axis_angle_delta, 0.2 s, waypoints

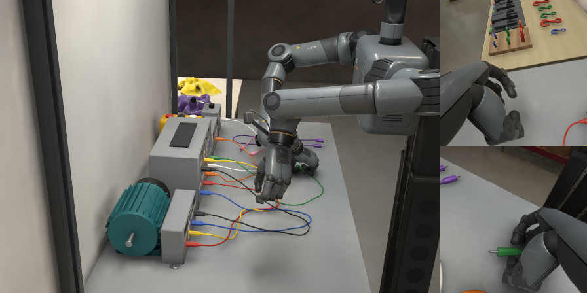R 272 -103 -2, 14 -36 -92, -98 -19 -8, 10, tips 18 28 107, 26 64 109, 6 43 75, -13 40 66. L 410 470 203, 37 -5 -93, 29 -94 17, 10, tips 17 -28 108, 26 -65 109, 6 -44 75, -13 -41 67. Base. Camera 388 1640 847, 9 -91 -40, -99 -11 1

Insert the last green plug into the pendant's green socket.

right position: -0.1 0.0 -0.2; rotation: 0.42 -0.55 -0.72 0.7; gripper: 0.4; thumb: -0.1 0.4 0.0; index: -0.1 -0.4 0.0; middle: 0.0 0.0 -0.1; ring: 0.0 0.0 0.0
left position: 0.0 0.1 -0.1; rotation: -0.01 0.66 -0.75 0.5; gripper: 1.0; thumb: 0.0 0.0 0.0; index: 0.0 0.0 0.0; middle: 0.0 0.0 0.0; ring: 0.0 0.0 0.0
base: 0.0 0.0 0.0
